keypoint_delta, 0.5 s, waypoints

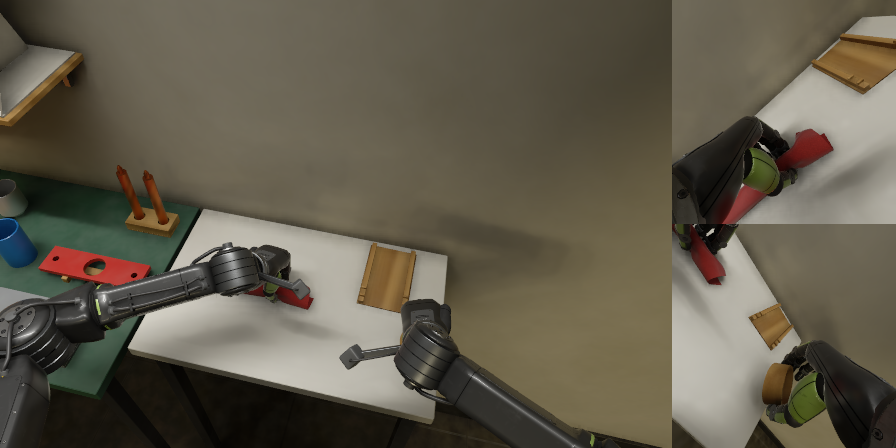R 170 745 372, 26 96 4, 0 -4 100, 56, tips 15 11 124, 21 82 125, 4 82 126, -13 75 121, -27 77 109. L -88 801 512, 0 100 0, -31 0 -95, 15, tips 15 -26 124, 21 -57 125, 4 -56 125, -12 -52 122, -27 -53 110. Base. Camera 1666, 3 76 65, 100 -3 0

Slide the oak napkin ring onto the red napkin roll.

R505499500494501516494502485t501523497i500486499m501491498r500500500l500500500 L504500495501500504498500496t500497500i500500499m500500500r500501499l500500500 B500500500
